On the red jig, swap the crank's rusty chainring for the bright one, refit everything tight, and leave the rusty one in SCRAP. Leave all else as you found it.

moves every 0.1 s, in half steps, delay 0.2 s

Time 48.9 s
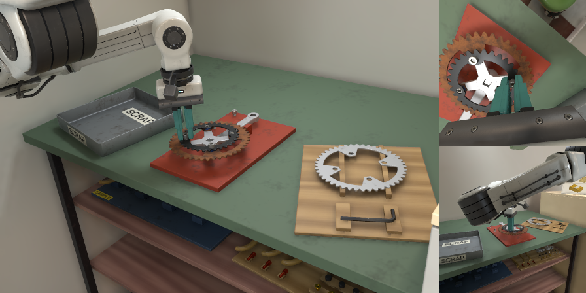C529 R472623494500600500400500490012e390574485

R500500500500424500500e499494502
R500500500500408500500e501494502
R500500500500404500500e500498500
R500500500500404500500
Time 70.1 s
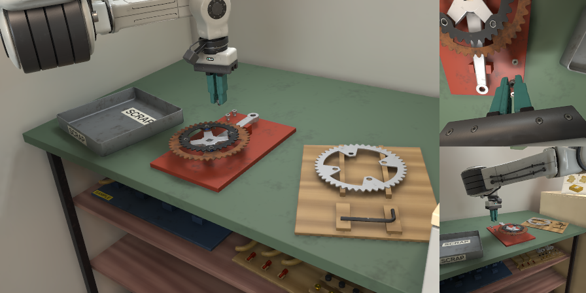C529 R491621533500600500412500547011e414558503

R499542498500520500500
R500520500
R500506500500504500500
R500500500
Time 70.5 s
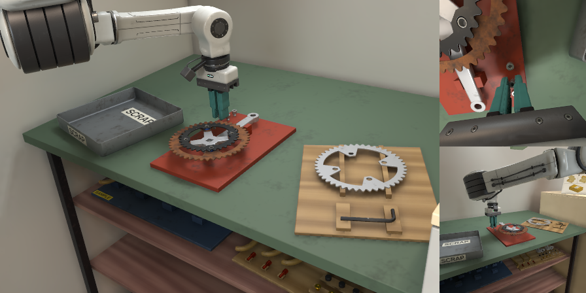C529 R491631533500600500421500562011e415561502

hold
hold
R500508500
R500514500500500500510
R499512498499500498509
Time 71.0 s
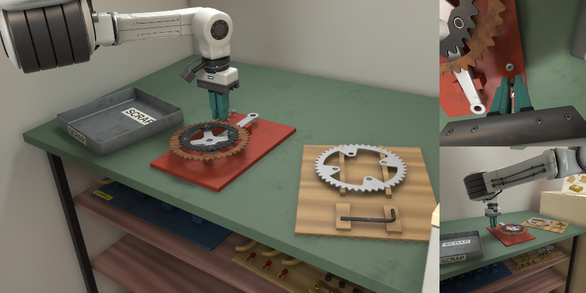C529 R491633533500600500422500563011e415562502

hold
hold
hold
hold
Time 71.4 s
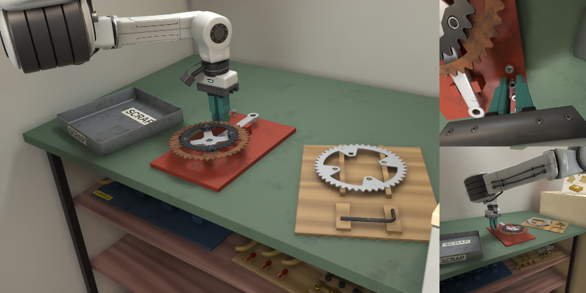C529 R491635533501600500422501563019e415563502

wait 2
R500484500500504500509
R500466500500508500500
R500454500500520500500
R500452500501530502500
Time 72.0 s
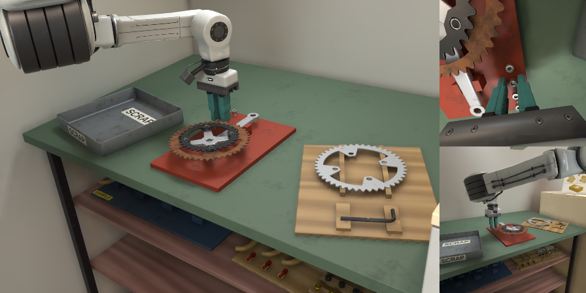C529 R491633533501600500423501564020e415563502

R499452498500534500500
R498454494500536500500
R492466481500538500500e484474501
R489482464500538500500e480484497
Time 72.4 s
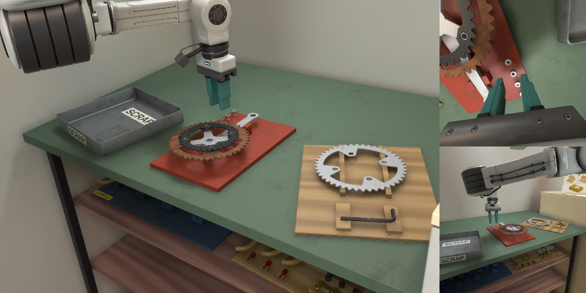C529 R491624533500600500436500577029e414558503

R486494454500536500500e473490493
R485498450500536500500
R483498449500536500500
R483500449500536500500
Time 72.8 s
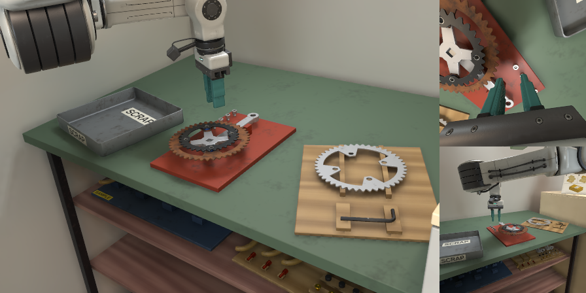C529 R489619525500600500462500593029e410554502

R485500448498536501500
R485500448498538501500
R485498448500538500500
R483498449500536500500
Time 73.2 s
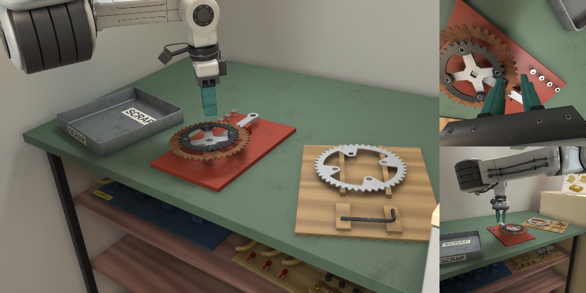C529 R486619516500600500485500599029e404554500

R483500449500536500500
R485500448498536501500e484490494
R485500448498536501500
R485498448500538500500
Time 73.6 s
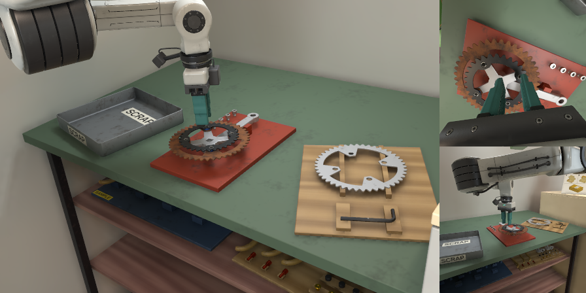C529 R482619504500600501516499599029e400553498

R485500448500538500500
R483500451500536500500
R484498453500534500500
R486500454500532500500
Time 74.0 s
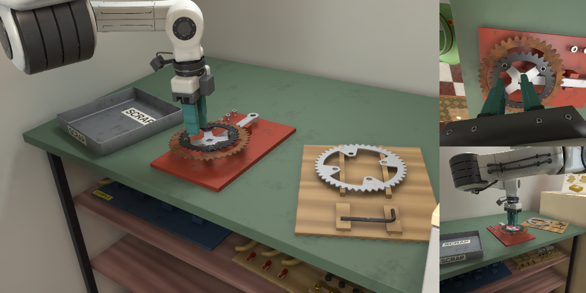C529 R478619493500600500542500591029e397552497

R491506469498526501500
R495510485498518501500
R498508494500510500500
hold
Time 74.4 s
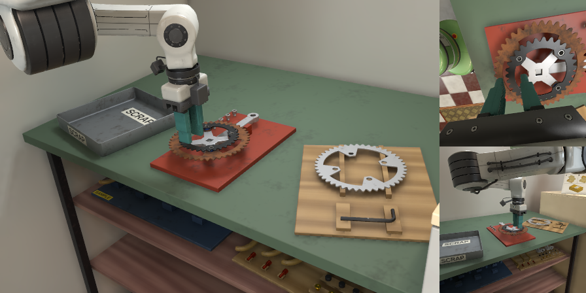C529 R476620485500600500559500581029e394551496

hold
hold
R500512500
R500524500
R500526500
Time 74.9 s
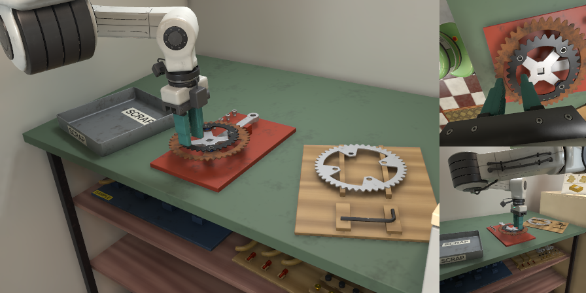C529 R476621485500600500563500578029e394551496

R499520498
R499512498
R500504500
hold
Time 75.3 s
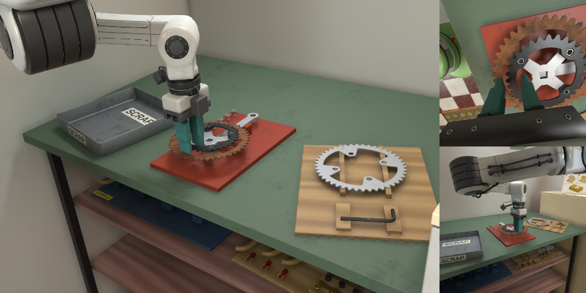C529 R476626485500600500563500578029e395554496

R500498500500500500471
hold
hold
R500500500
hold
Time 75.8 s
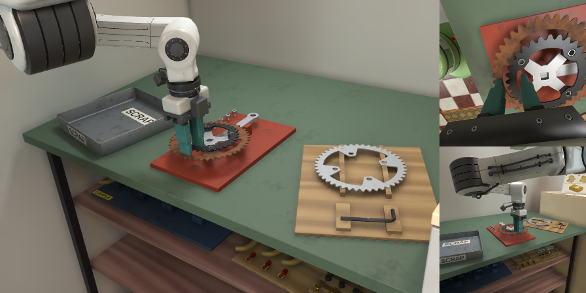C529 R476626485500600500563500578029e395555495

hold
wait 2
R500490500
R501478498
R509470483501500502500e517478514
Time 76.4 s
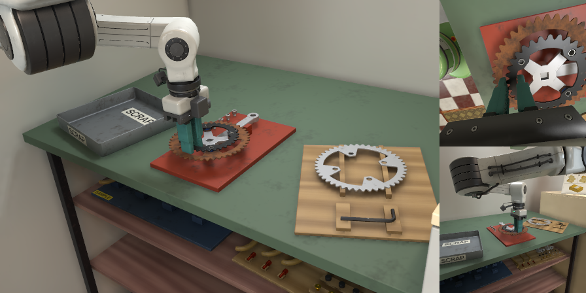C529 R476626485500600500563500578018e395555495

R518470463
R533480434503500503500
R544492410503500503500
R551498397504500505500
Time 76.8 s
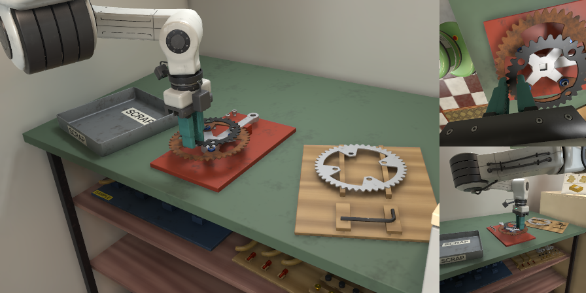C529 R477622482499600501563500578018e398552498

R551500397
R548504400503500503500
R544512408503500503500
R531540435503502503500
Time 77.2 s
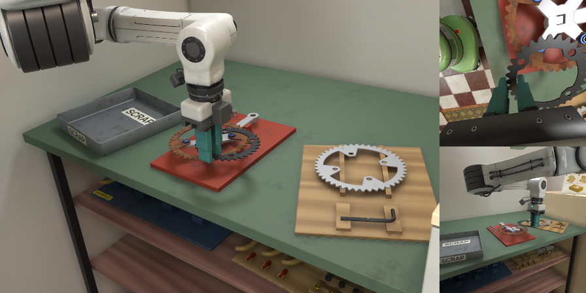C529 R488620461497600503562500578018e421558504

R517570466503502503500
R507576488
R501566498501500502500
R498544501
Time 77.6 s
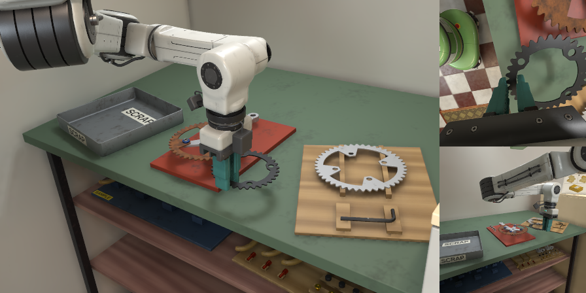C529 R494628447494600505563500578018e441567504

R500524500502500499510
R500508500502500499500
hold
hold
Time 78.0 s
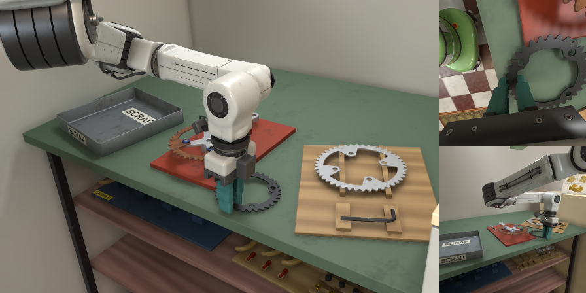C529 R495639446493600506563500578018e441572502

hold
hold
hold
hold
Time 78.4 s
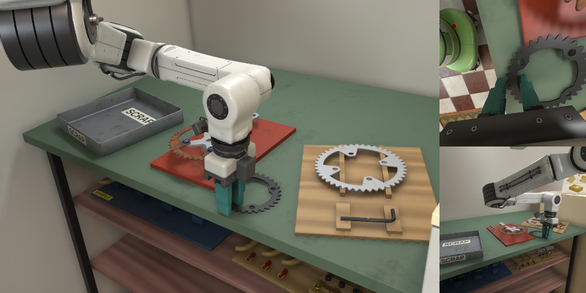C529 R495639446493600506563499578028e441572502

R500482500500496500496e504488505
R500464500500492500500
R500448500499482498500
R499442498498472499500
R500438500498464499500e500480506
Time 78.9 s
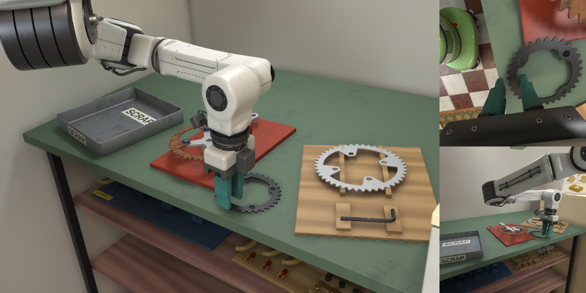C529 R495634446493600506560499580028e441570502

R499440504499462498500e503456516
R496454522499464498500e483456513
R493474540499464498500
R489490555499462498500
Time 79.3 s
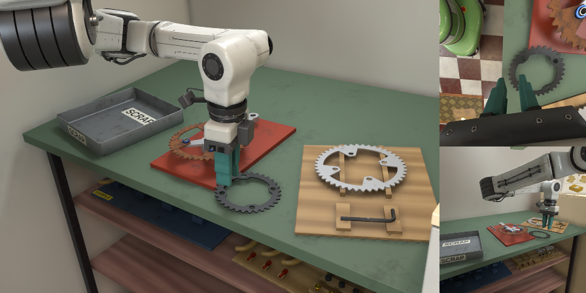C529 R494621447494600503537499593024e441565504

R487498562502462499500
R488500566502462499500
R488500566501464498500
R486500567501464496500
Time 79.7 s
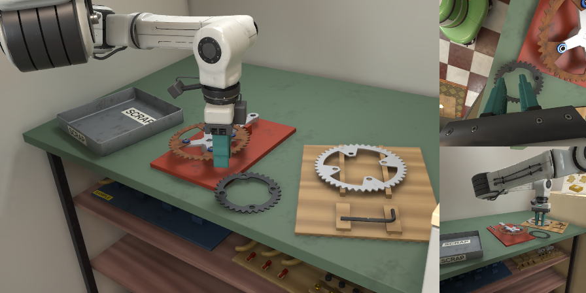C529 R492619459494600502511499599024e429562505

R486500567501464498500
R488500566499462498500
R488498566499462498500
R488498566501464498500
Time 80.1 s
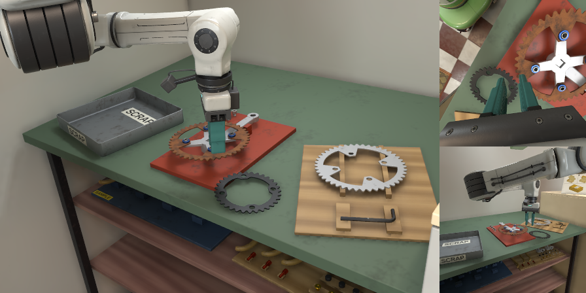C529 R489619473495600500484499599024e416562502

R488500566501464498500e470492490
R488500566501462498500
R488500566501462498500
R488500564501464498500
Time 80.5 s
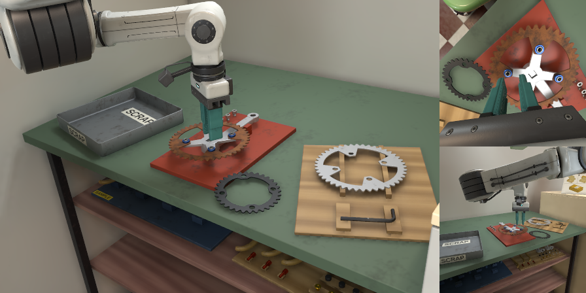C529 R487619486497600499461499592024e408561500

R488500564501464498500
R488500564501464498500
R488500560502466499500
R493508540502474499500
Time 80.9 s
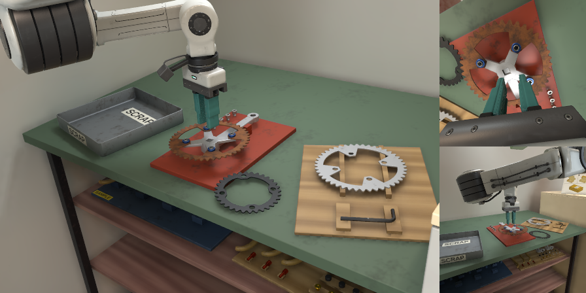C529 R485619500499600499437500578024e403562498

R497514518502482499500
R499512504500490500500
hold
hold
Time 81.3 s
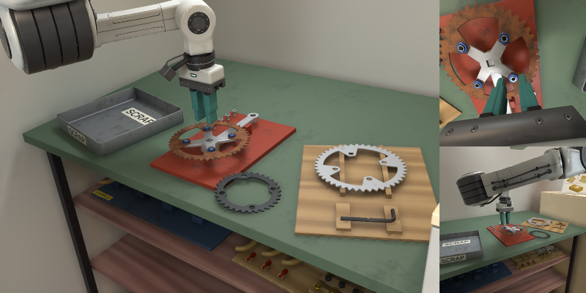C529 R483621508500600500423500564024e401563496

hold
R500510500
R500520500
R500524500e499506498
R500520500
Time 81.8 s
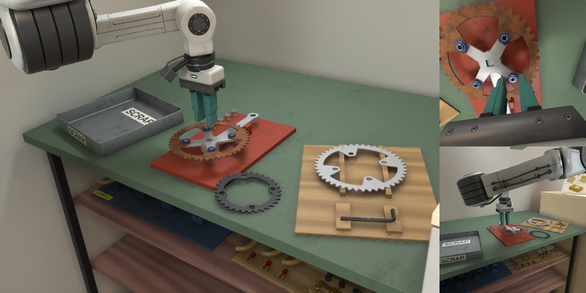C529 R483622509500600500422500563024e402564496

hold
hold
hold
R500500500500500500476
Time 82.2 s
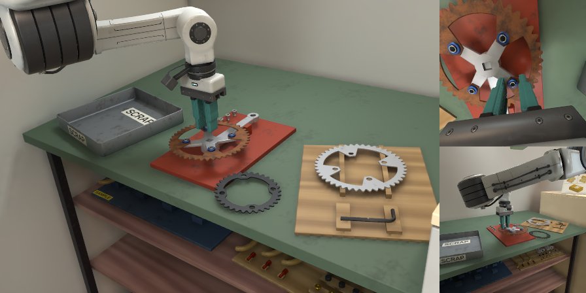C529 R483626509500600500422500563024e402565496

hold
hold
hold
hold
hold
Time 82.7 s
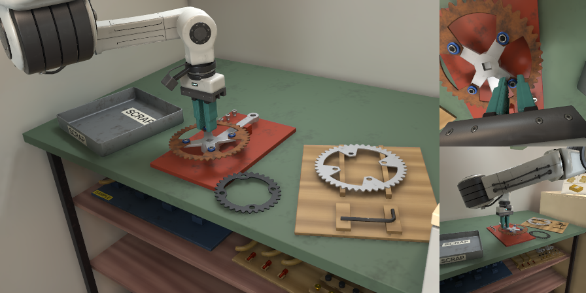C529 R483626509500600500422500563017e402565496

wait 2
R499490498
R502480499
R507472502
R516470506
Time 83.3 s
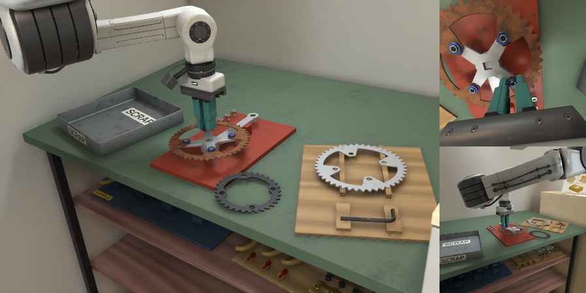C529 R483625509500600500422500563016e402565496

R546480514
R577492521
R595500524e591494532
R600500527e596490528
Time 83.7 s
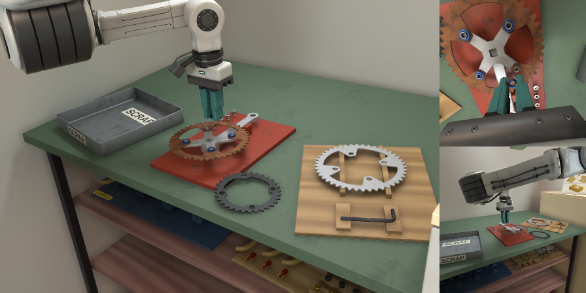C529 R490620511500600499422500563016e406563499

R600500527e598492521
R600500527501500498500e598494515
R598502528e596494509
R591508525e593496504
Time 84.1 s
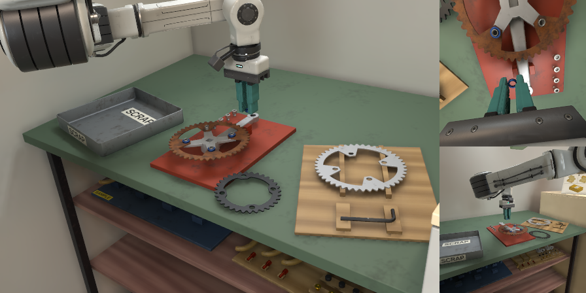C529 R511621516499600499422500563016e427561505

R568532518e570508496
R539556512
R516566506502500499500
R505558503
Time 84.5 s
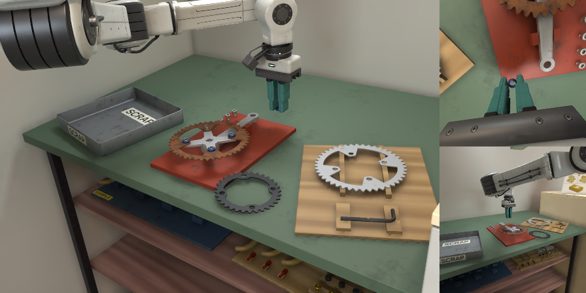C529 R528625520500600499422500563016e445561505

R500540500
R498522501500500500510
R498510499500500500508
hold
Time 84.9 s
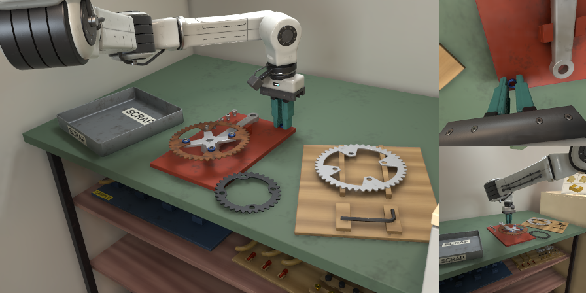C529 R529636521500600500422500563016e449567503

R500500500
hold
hold
hold
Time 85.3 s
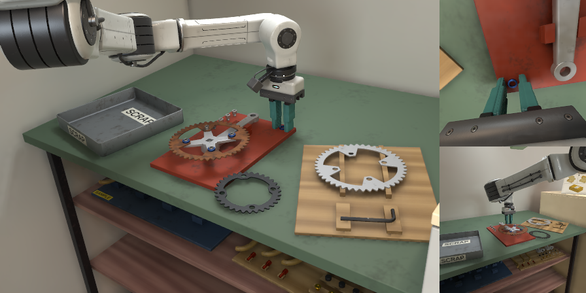C529 R529637521500600500422500563024e449568503

hold
R500476500
R498450499
R493424498e487460514
R483418492e477456515
R456440478e451474510
